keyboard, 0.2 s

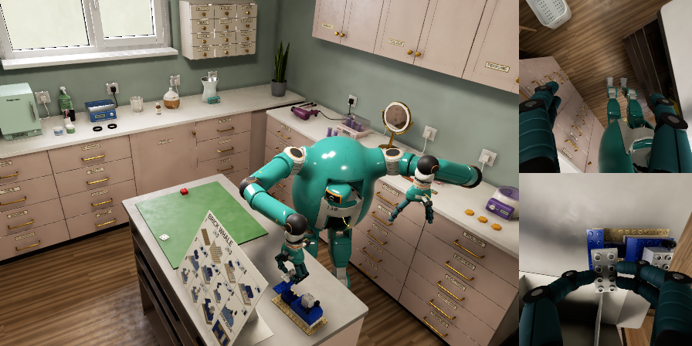R 156 974 959, 0 100 2, 70 1 -72, 25, tips 0 -22 129, 12 21 130, -12 21 130. L 626 840 1151, 0 100 0, -100 0 -6, 126, tips 0 75 145, 12 -74 147, -12 -74 147. Base. Camera 1105, 3 50 86, 100 -5 0

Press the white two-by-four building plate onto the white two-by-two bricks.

R> d31 f1 s35 e2 x15
